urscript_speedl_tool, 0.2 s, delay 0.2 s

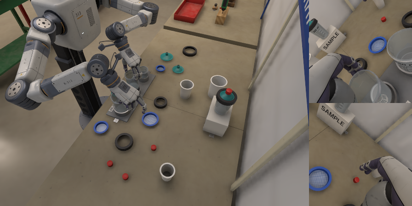R -98 638 499, 0 100 0, 92 0 -39, 96, tips 15 -10 124, 24 104 125, 6 104 126, -10 40 66, -21 39 60. L -122 681 737, 0 100 0, -73 0 69, 66, tips 15 -4 125, 24 -86 125, 6 -86 125, -10 -43 56, -22 -41 51. Base. Camera 1731, 0 78 63, 100 1 0

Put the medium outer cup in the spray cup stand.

speedl(in_tool([0.000, 0.000, 0.000, 0.00, 0.00, 0.00]), a=5) # right
rq_move(0) # right
set_thumb([0.000, 0.000, 0.000]) # right
set_index([0.000, 0.000, 0.000]) # right
set_middle([0.000, 0.000, 0.000]) # right
set_ring([0.000, 0.000, 0.000]) # right
set_little([0.000, 0.000, 0.000]) # right
speedl(in_tool([-0.001, 0.000, 0.105, 0.00, 0.00, 0.00]), a=5) # left
rq_move(118) # left
set_thumb([0.000, 0.000, 0.000]) # left
set_index([0.000, 0.000, 0.000]) # left
set_middle([0.000, 0.000, 0.000]) # left
set_ring([0.000, 0.000, 0.000]) # left
set_little([0.000, 0.000, 0.000]) # left
set_base([0.000, 0.000, 0.00])
